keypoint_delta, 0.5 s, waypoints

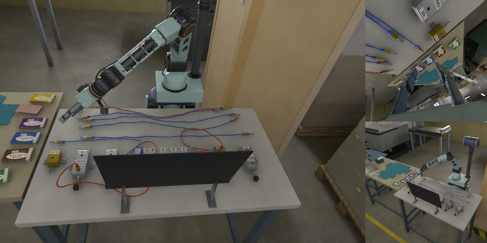R -412 711 759, -71 71 -4, -23 -28 -93, 58. Base. Camera 1809, 6 68 73, 100 -9 0

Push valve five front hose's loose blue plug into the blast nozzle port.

R483612508447445495498489485 B500500500
